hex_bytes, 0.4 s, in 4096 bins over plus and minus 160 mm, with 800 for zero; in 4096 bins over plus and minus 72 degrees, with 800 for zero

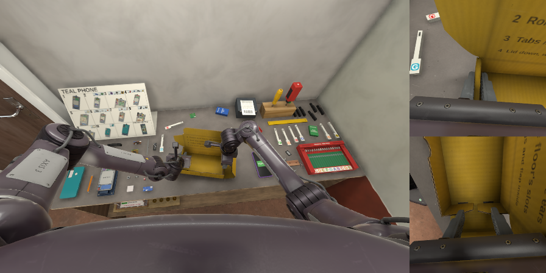R 98 745 334, 0 100 1, 8 -1 100, 49. L -111 777 388, 9 71 70, 99 0 -13, 11. Base. Head 0 57. Camera 1613, 0 84 54, 100 0 0

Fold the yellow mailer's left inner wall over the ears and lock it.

8008008008008008008D6800800800800800800ECA800800800800800
